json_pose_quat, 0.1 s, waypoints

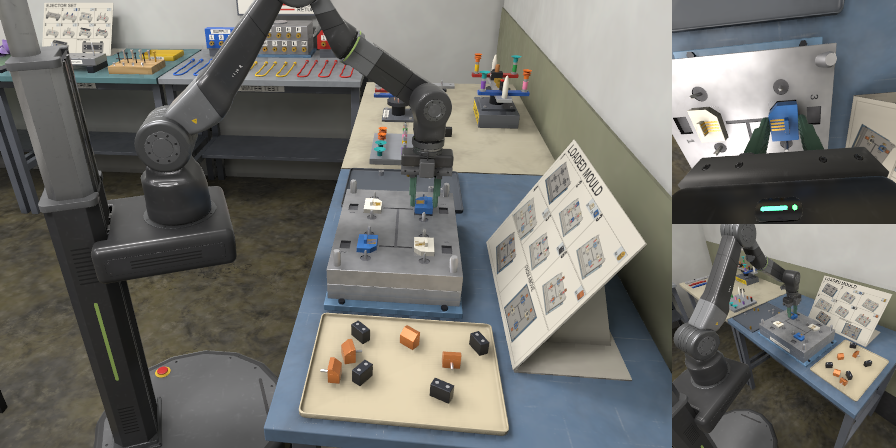R 602 -171 108, 0 0 -100, 92 -40 0, 39. Base. Camera 104 -1207 687, 23 84 -49, 96 -28 -2
{"arm": {"position": [0.602, -0.171, 0.108], "rotation": [0.002, -0.836, -0.549, 0.001], "gripper": 0.039}, "base": [0.000, 0.000, 0.000]}

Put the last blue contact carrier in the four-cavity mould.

{"arm": {"position": [0.602, -0.171, 0.103], "gripper": 0.028}}
